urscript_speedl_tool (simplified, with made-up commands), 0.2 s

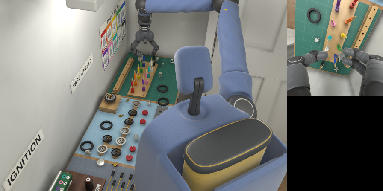R 14 1104 1621, 1 100 0, -100 1 3, 38, tips 0 -31 159, 15 29 160, -15 30 160. Base. Camera 1249, 1 66 75, 100 -1 0

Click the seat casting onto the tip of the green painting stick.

speedl(in_tool([-0.041, 0.059, -0.003, 0.00, 0.00, -0.35]), a=5)
rq_move(192)
set_thumb([0.000, 0.000, 0.000])
set_index([0.000, 0.000, 0.000])
set_middle([0.000, 0.000, 0.000])
set_base([0.000, 0.000, 0.00])
